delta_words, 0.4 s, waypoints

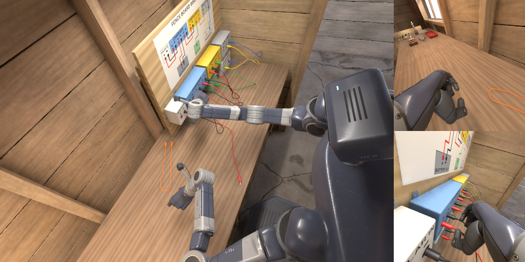R -139 830 789, -26 88 39, 43 -26 87, 11, tips 18 29 106, 17 66 108, 6 43 74, -10 41 65, -21 40 59. L -248 933 297, -32 90 30, 69 0 72, 10, tips 18 -29 106, 17 -65 108, 7 -43 74, -10 -40 66, -21 -39 59. Base. Camera 1047, -13 81 58, 99 16 0

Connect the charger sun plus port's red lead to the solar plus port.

R right 99 down 6 near 126 tipnear 3 ccw 20 tipleft 1 close 1t500499501i500500500m500500500r500500501l500500501 L right 0 tipaway 0 open 1t500500500i500500500m500500500r500500499l500500499 B500500500
